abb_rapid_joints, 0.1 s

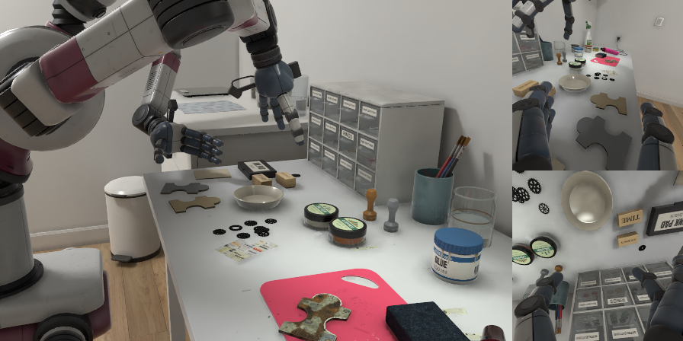R joints 160 43 67 111 -82 -75 -21, 670 -190 908, 32 1 -95, 7 100 3, 104, tips 0 -63 145, 23 102 129, 0 59 147, -23 102 129. L joints 149 24 30 144 -57 53 54, 479 -47 831, 28 -94 -18, -96 -29 4, 126, tips 0 76 145, 23 -74 147, 0 -74 147, -23 -74 147. Torso joints 31. Camera 298 -1119 1128, 29 91 -30, 95 -31 0
T_ROB_R: MoveAbsJ [160.4,43.3,66.7,111.2,-82.0,-74.7,-21.4], vmax, fine, tool0;
T_ROB_R: g_MoveTo 104.1;
T_ROB_R: Set_thumb [0.0,-62.5,145.2];
T_ROB_R: Set_index [23.0,102.3,128.9];
T_ROB_R: Set_middle [0.0,59.3,146.6];
T_ROB_R: Set_ring [-23.0,102.3,128.9];
T_ROB_L: MoveAbsJ [148.9,24.2,30.2,143.6,-56.8,53.0,53.7], vmax, fine, tool0;
T_ROB_L: g_MoveTo 126.1;
T_ROB_L: Set_thumb [0.0,75.8,144.9];
T_ROB_L: Set_index [23.0,-74.1,146.5];
T_ROB_L: Set_middle [0.0,-74.1,146.5];
T_ROB_L: Set_ring [-23.0,-74.1,146.5];
Set_torso [30.8];

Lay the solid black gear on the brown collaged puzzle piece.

T_ROB_R: MoveAbsJ [155.9,38.4,70.2,105.7,-80.9,-76.8,-22.1], vmax, fine, tool0;
T_ROB_R: g_MoveTo 88.8;
T_ROB_R: Set_thumb [0.0,-56.5,145.2];
T_ROB_R: Set_middle [0.0,47.7,146.6];
T_ROB_L: MoveAbsJ [148.5,24.2,30.1,143.6,-57.0,53.2,53.6], vmax, fine, tool0;
Set_torso [31.7];
